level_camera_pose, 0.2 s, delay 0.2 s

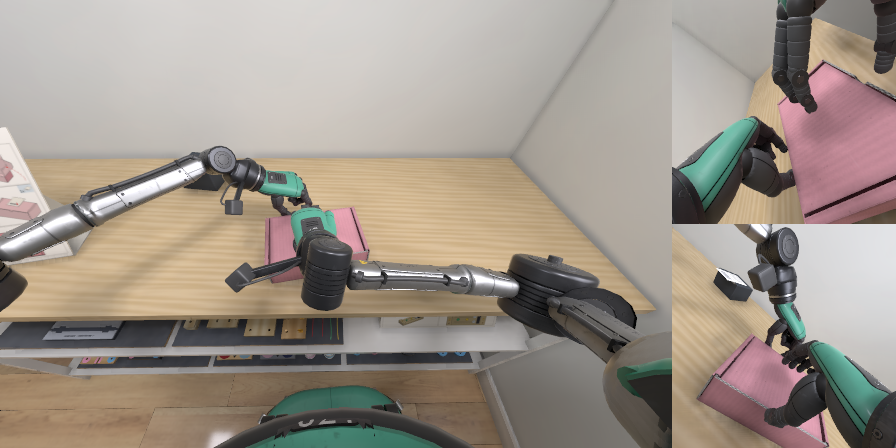R -61 375 286, -8 94 33, -21 -34 92, 73, tips 15 4 125, 21 91 126, 4 92 125, -13 93 122, -27 92 108. L -97 414 413, 11 98 17, -96 15 -23, 17, tips 15 -25 124, 15 -69 126, 6 -43 74, -10 -40 66, -22 -39 60. Base. Head -4 43. Camera 485, 0 74 67, 100 -1 0
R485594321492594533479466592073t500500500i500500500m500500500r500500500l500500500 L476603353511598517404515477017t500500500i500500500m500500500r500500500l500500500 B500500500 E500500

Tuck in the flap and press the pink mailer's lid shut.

R483594327489589544480455587075t500498500i500501500l499502499 Lt500499500m500500499l501500500 E501500
